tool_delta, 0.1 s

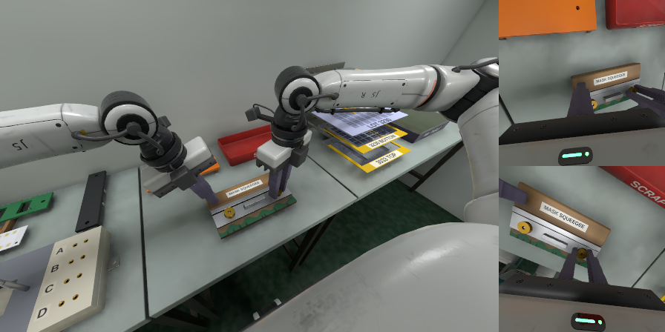R 75 356 280, 0 100 0, 71 0 71, 24. L -95 358 254, 28 95 15, 84 -32 44, 0. Base. Camera 402, 0 69 72, 100 0 0

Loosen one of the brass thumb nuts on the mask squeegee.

R500500500500500446513 L500498505500500500500 B500500500
